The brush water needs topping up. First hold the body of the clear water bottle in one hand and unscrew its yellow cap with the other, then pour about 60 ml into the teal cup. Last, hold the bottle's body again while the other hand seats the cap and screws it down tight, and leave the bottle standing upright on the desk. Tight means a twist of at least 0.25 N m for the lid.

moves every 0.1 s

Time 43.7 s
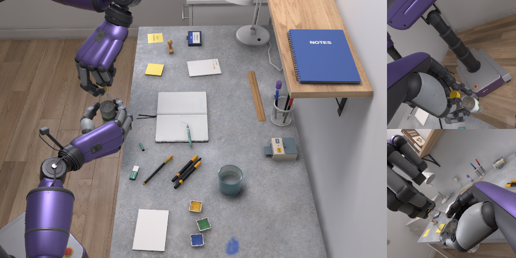C549 R415771515491515598599497510049t527543717i537618719m507618719r478616712l452616691e391776320 L415746517502600496574501568019t531441717i541394719m510398717r482425598l461427589e326667554

R501498498500494500500 L499500496505540501500e541489438
R501499499500495500500 L498500497505532502500t494474491i497515495m500508496e531480447
Re510497504 L498499498505522501500e523482459
R499498499500498500500 Lt490475491i497517495m501505497
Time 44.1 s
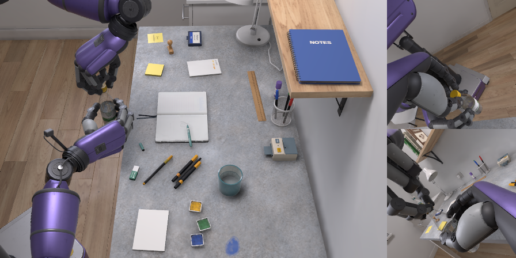C549 R416771515486515598599497515049t527543717i537618719m507617719r478616712l452616691e396774318 L415747517501600498594500534018t535441717i541393719m510400717r482425598l461427589e335658540

L498498500502503501500
Lt488475491i498517495
hold
Lt487475491m500506498
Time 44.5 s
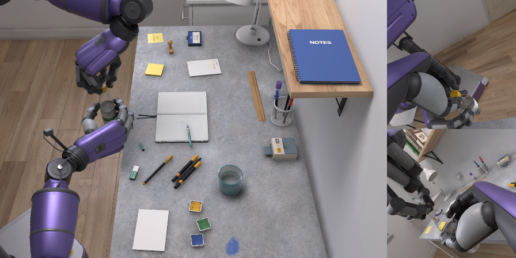C549 R416771515487516598599496514049t527543717i537618719m507617719r478616712l452616691e396774318 L415746517499600499595501532018t535441717i541393720m511400717r482425598l461427589e337658538

hold
Lt491485495i499510497m500503498
Lt499498499i500502499m500501499
L498499499t500501500i500499500m500499500l500500501
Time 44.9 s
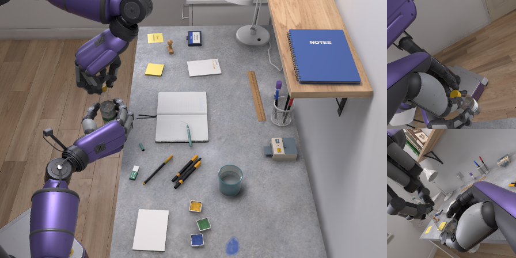C549 R416771515486516598599496514048t527543717i537618719m507617719r478616712l452616691e395774318 L415746517499600500595501532020t536442717i541392720m510400716r482425598l461427589e337658538

L497498499t500502500i500498500m500497500l500500501
L497492499t499503500i499497500m500495500l501500500e506501488
L498481499t497506500i500494500m501491501r500501502l501501502e506489486
Re508500507 L497467501499498500500t494516500i500487500m501480502r500503507l500500505e505480488
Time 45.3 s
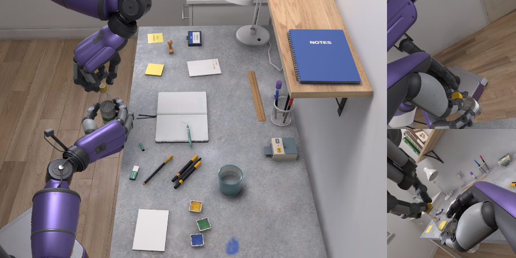C549 R416771515485515598599497516048t527543717i537618719m507617719r478616712l452616691e397774318 L415741517500600500595500532032t534447717i541386720m511392717r482426599l461427590e336654538

Re503500507 L493454504497492500500t493517500i500487500m501481502r500502506l501502507e499476497
R501498497e498502506 L489452509495486501500t494511500i500491500r500503511l502504509e494483508
R506499492500502500500e489505502 L486463512493481502500l502502506e489503519
R515500483500504501500e483505496 L485477514491479502500r500501508e486523528
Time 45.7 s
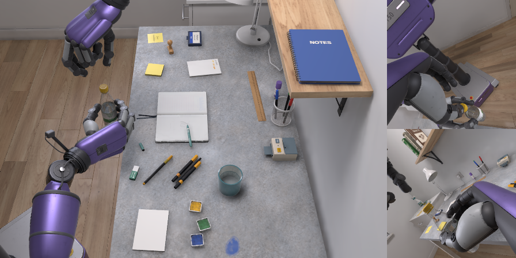C549 R418771512486515598599497514048t527543717i537618719m507617719r478616712l452616691e393774316 L411724520500600494585503552060t527461717i541375720m511375719r482430611l462430600e330642547

R528499472500508500500e484501490 L484486515490478503500l501500503e483529530
R535498464501510500500e486499486 L483490514490478503500r500500503
R539497460501512500500e471503488 L484491513491479502500r500500502
R542499459501513500500e469504491 L484492513491479502500l501501502
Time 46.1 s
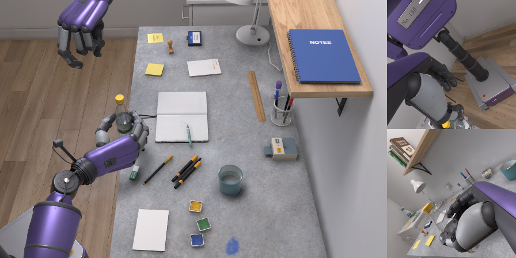C549 R435770497500516599600497501048t527543717i537618719m507617719r478616712l452616691e384773306 L404719526501599484564512576060t527461717i541375720m511375719r482430615l462431602e316647565

R542499459501513499500e471503494 L483493514490478502500
R542499460501513499500e464507500 L483494515490478502500
R542498459501514500500e468508504 L483493514490479502500
R542498458501514500500e476506505 L483493513490479502500
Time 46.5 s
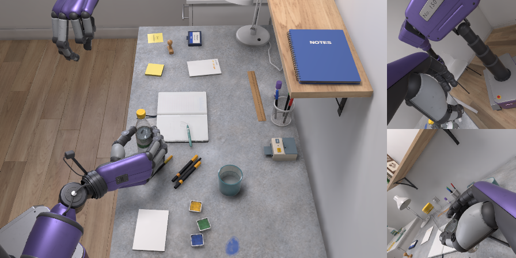C549 R455770480516515598599497485048t527543717i537618719m507617719r478616712l452616691e372772299 L398716531505596474536523591060t527461717i541375720m511375719r482430616l463431604e297651581

R543498459501514500500e469510513 L484493513490479502500e462536526
R543499460501514500500e472511517 L483493514490479501500e460548524
R542499459501515499500e483509515 L481495514490479501500e457543522
R542498459501515499500e492508515 L482493513490478501500
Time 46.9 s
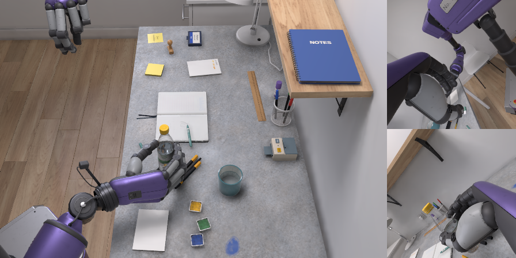C549 R472770464530515594595497470048t527543717i537618719m507617719r478616712l452616691e362773298 L392714536512594467509532594060t527461717i541375720m511375719r482430616l463431604e274663594

R542499459501514500500e497508515 L483493512490478502500e455529515
R543499459501514500500e501508516 L483493513491479502500e456534512
R543499460500514500500e504508517 L482494514491479501500e455529509
R543498460500514500500e507508519 L482493513490479501500e452519508
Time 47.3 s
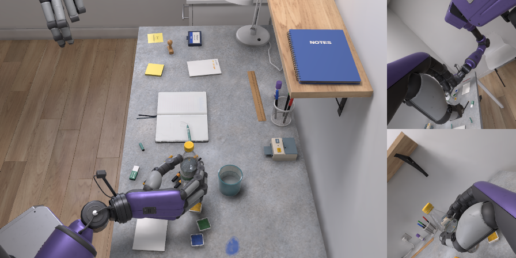C549 R493770447546514588589497454048t527543717i537618719m507617719r478616712l452616691e360773299 L386711541521590462477542588060t527461717i541375720m511375719r482430616l463431604e249671601

R543498459500514500500e510508519 L482493512491479501500e452514506
R542498459500514500500e512509520 L483494511492480501500e455511503
R543499460501514500500e514510522 L484494510492482500500e461509501
R543498460501514500500e517510523 L487495508493486500500
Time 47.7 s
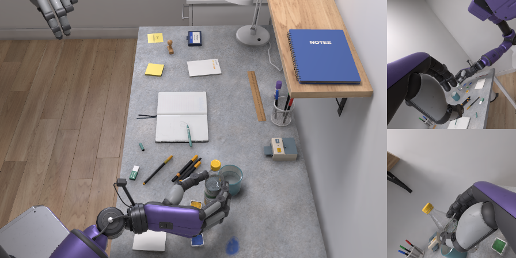C549 R515769427562513577578497438048t527543717i537618719m507617719r478616712l452616691e362774301 L379708546533586461449551569060t527461717i541375720m511375719r482430616l463431604e225672603

R543498460500514500500e519509524 L491497505495491500500
R543498460500514500500e521509525 L495498502497495500500
R544498460500514500500e524509527
R543499461500514500500e525508527 L499499500
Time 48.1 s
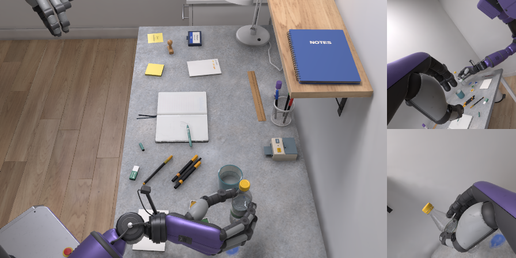C549 R533769412573513567568497426048t527543717i537618719m507617719r478616712l452616691e368776306 L377707547536585460444553564060t527461717i541375720m511375719r482430616l463431604e216673602

R542501462500513500500e526507529
R539506465500512500500e521510535
R532514470500511501500e507516549
R522521479500509501500e496519559
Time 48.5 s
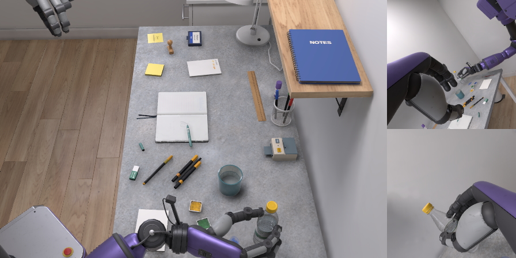C549 R552774395583513555555497417048t527543717i537618719m507617719r478616712l452616691e372779316 L377707547535585460445553564060t527461717i541375720m511375719r482430616l463431604e217673602

R512524488e494516555
R505522493501505500500e499511540
R501515497
R499508500
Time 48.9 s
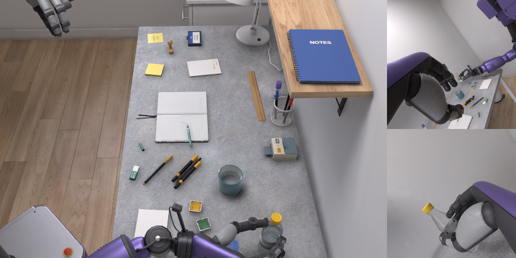C549 R555782392585512551552497415048t527543717i537618719m507617719r478616712l452616691e368783327 L377707547535585460445553564060t527461717i541375720m511375719r482430616l463431604e217673602

hold
hold
R500499499500501501500
hold
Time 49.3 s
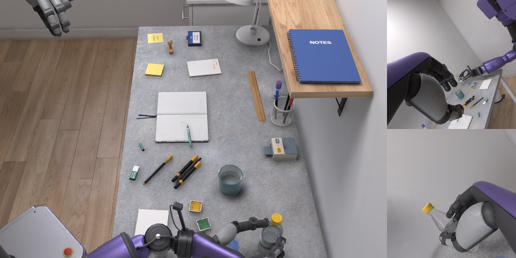C549 R555783392586512550551498414048t527543717i537618719m507617719r478616712l452616691e368783329 L377707547535585460445553564060t527461717i541375720m511375719r482430616l463431604e217673602

Rt501520495i499489497m500494498r500498500
Rt500503500i500498500m500499500r500499500
Rt500499500i500501500m500501500r500501500l500501500
Rt500498500i500502500m500502500r500503500l500503500
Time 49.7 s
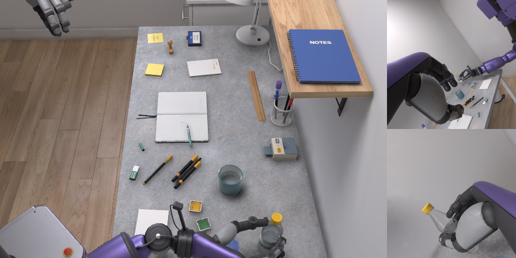C549 R555783392586513550551498414053t527540718i536619720m507618720r478617713l452616691e368783329 L377707547535585460445553564060t527461717i541375720m511375719r482430616l463431604e217673602

Rt500498500i500503500m500504500r500504500l500505500
R499500499t500496500i500506500m500508500r500509500l500509500
Rt499496500i500507500m500508500r500509500l500513500
Ri500504500m500505500
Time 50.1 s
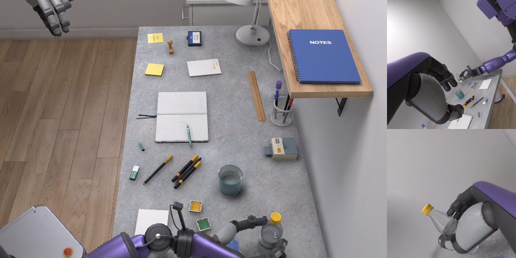C549 R555783392586513550551498414066t527535718i536627719m507627720r478627713l452629691e368783329 L377707547535585460445553564060t527461717i541375720m511375719r482430616l463431604e217673602

hold
Rt499501500
hold
hold
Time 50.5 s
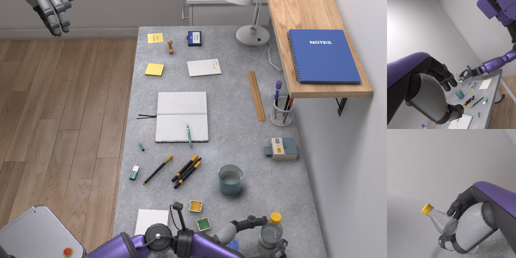C549 R555783392586513550551498414066t526535718i536627720m507628720r478628713l452631691e368783329 L377707547535585460445553564060t527461717i541375720m511375719r482430616l463431604e217673602

R498499499t500499500i500503500m500502500r500503500l500503500
R497499498t500489500i500511500m500511500r500511500l500511500
R494498496t500478500i500519500m500519500r500519500l501514500
R490497494t500475500i500524500m500524500r501522500l500523499
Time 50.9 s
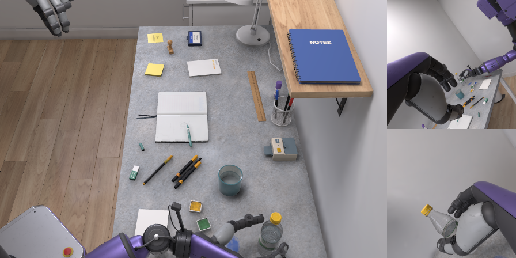C549 R553782391586513550550498414096t526520718i536642720m507642720r478643713l452644692e367783329 L377707547535585460445553564060t527461717i541375720m511375719r482430616l463431604e217673602

R481495489t500484500r500517500
R473491484500500500500e485497487
R466486480499500502500l501502499e482494476
R463479477497499504500r500501500e483492470
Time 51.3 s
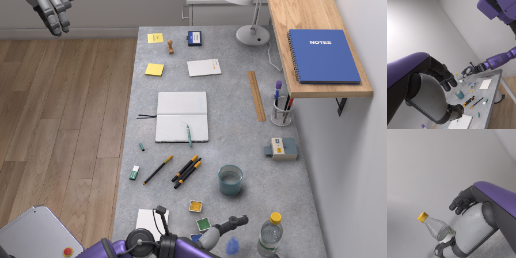C549 R543779385586515549550498413120t526508718i537655720m507655720r478655713l452658690e357782321 L377707547535585460445553564060t527461717i541375720m511375719r482430616l463431604e217673602

R464473477496499506500l500501500e490488464
R467468479495499508500e500485461
R471468483494499508500e508486466
R476472486494499508500e512488473
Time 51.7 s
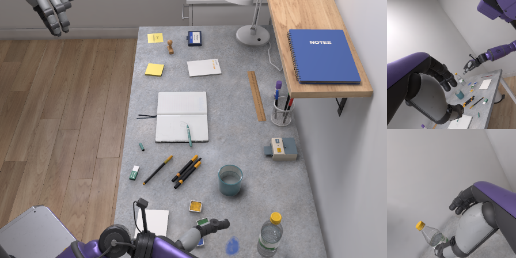C549 R526767376582532547550498413120t526508718i536655720m507655720r478656713l452659690e352775303 L377707547535585460445553564060t527461717i541375720m511375719r482430616l463431604e217673602

R484480490496499505500e513492484
R491487494498498502500
R496496497
R499498498
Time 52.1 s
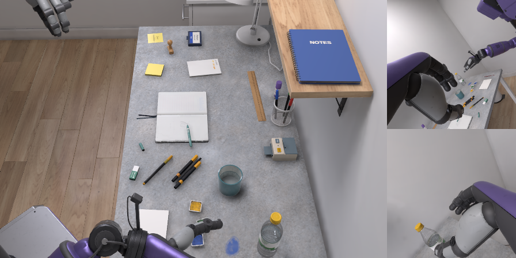C549 R522763374580537547551498414120t526508718i536655720m507655720r478656713l452659690e353771296 L377707547535585460445553564060t527461717i541375720m511375719r482430616l463431604e217673602

R500499499500500499500
hold
hold
hold
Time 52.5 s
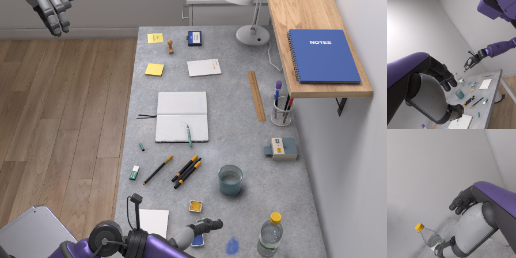C549 R523762374580536547551498414120t526508718i536655720m507655720r478656713l452659690e353771296 L377707547535585460445553564060t527461717i541375720m511375719r482430616l463431604e217673602

hold
hold
hold
hold
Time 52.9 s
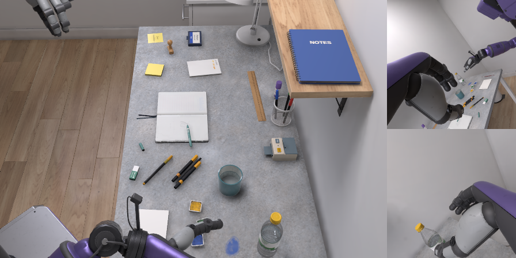C549 R523762374580536547551498414120t526508718i536655720m507655720r478656713l452659690e353772296 L377707547535585460445553564060t527461717i541375720m511375719r482430616l463431604e217673602

hold
hold
hold
hold
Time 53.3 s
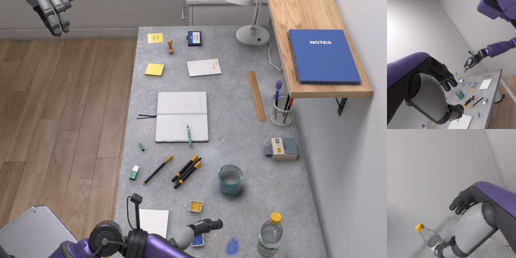C549 R523762374580536547551498414120t526508718i536655720m507655720r478656713l452659690e353772296 L377707547535585460445553564060t527461717i541375720m511375719r482430616l463431604e217673602

hold
hold
hold
hold
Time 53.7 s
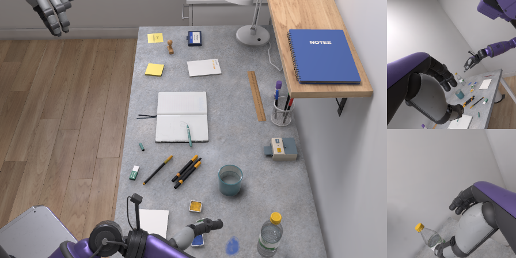C549 R523762374580536547551498414120t526508718i536655720m507655720r478656713l452659690e353772296 L377707547535585460445553564060t527461717i541375720m511375719r482430616l463431604e217673602

done
